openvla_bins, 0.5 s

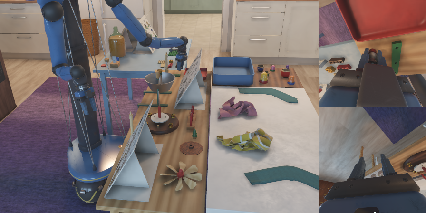R -381 22 1809, 25 93 27, 68 -37 63, 46. L 158 -301 2578, -7 84 54, -53 42 -73, 25. Base. Camera 999, -4 -88 -47

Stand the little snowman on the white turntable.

128 128 128 128 128 128 125 129 132 36 126 190 128 43 128 128 128
